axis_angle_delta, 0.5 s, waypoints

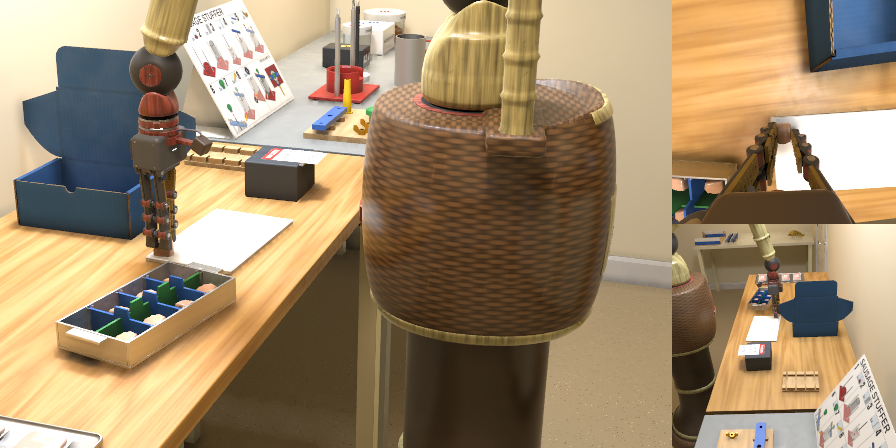R 533 18 45, 0 -1 -100, -26 -97 1, 22. Camera 51 1584 673, 11 -93 -35, -99 -13 1

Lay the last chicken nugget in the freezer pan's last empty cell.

position: 0.1 0.1 2.7; rotation: 0.44 0.16 0.88 0.8; gripper: 2.0
